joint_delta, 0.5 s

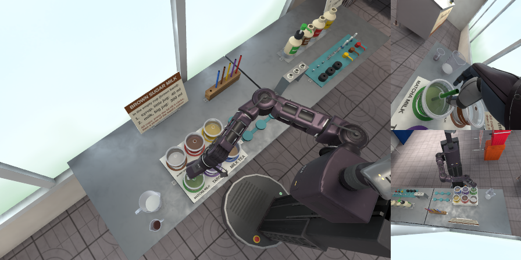R joints 84 4 -100 91 60 -48 39, 455 195 211, 1 2 -100, 51 86 2, 16, tips 12 20 104, 13 59 106, 5 37 61, -9 35 52, -19 34 47. Torso joints 742. Base. Camera 362 353 1186, 20 -32 -93, -82 -57 2

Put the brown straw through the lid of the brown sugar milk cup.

R520504509511520489498499t500500500i500499500m500500501r500500502l500500502 B500500500
